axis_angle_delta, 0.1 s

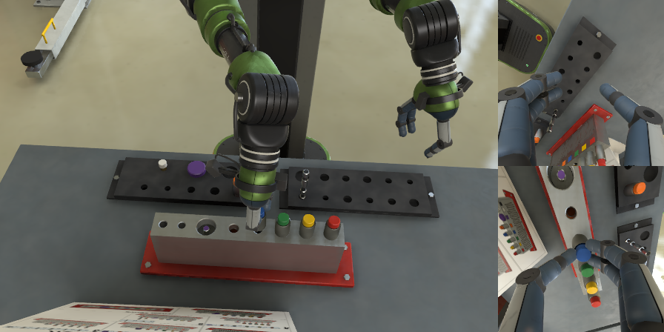R 638 -23 186, -12 2 -99, -98 14 13, 11, tips 0 -14 145, 12 15 147, -12 15 146. L 442 292 187, 0 0 -100, 87 49 0, 50, tips 0 34 146, 12 -33 147, -12 -33 147. Base. Camera 1093 -9 861, -64 -4 -77, -7 100 0

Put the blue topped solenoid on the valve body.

right position: 0.1 0.0 -0.1; rotation: -1.00 0.04 0.00 0.5; gripper: 0.0; thumb: 0.0 1.1 -0.4; index: 0.0 -1.0 -0.4; middle: 0.0 -0.8 -0.3
left position: 0.0 0.0 0.0; gripper: 5.0; thumb: 0.0 0.0 0.0; index: 0.0 0.0 0.0; middle: 0.0 0.0 0.0
base: 0.0 0.0 0.0
